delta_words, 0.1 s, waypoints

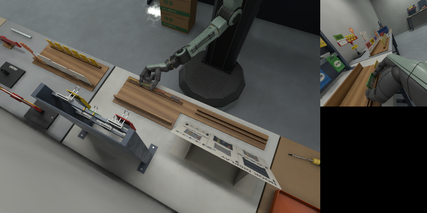R -161 973 558, -45 42 -79, -87 -1 49, 27, tips 20 24 148, 19 88 150, 8 52 78, -13 50 70. Base. Camera 997, -8 91 40, 100 8 0

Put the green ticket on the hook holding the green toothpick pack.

R up 19 tipaway 0 close 14t500512498i502488498m500501498r500501497 B499500500
